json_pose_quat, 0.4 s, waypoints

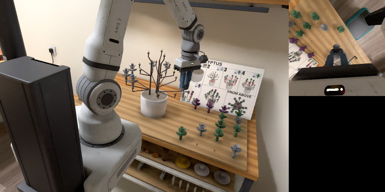R 416 -190 1113, 0 -1 -100, -83 56 0, 19. Base. Camera -368 -353 1466, 80 36 -48, 44 -90 5
{"arm": {"position": [0.416, -0.190, 1.113], "rotation": [0.003, 0.467, -0.884, 0.002], "gripper": 0.019}, "base": [0.000, 0.000, 0.000]}

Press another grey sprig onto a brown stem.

{"arm": {"position": [0.385, -0.105, 1.139], "rotation": [0.002, 0.492, -0.871, 0.001], "gripper": 0.000}}
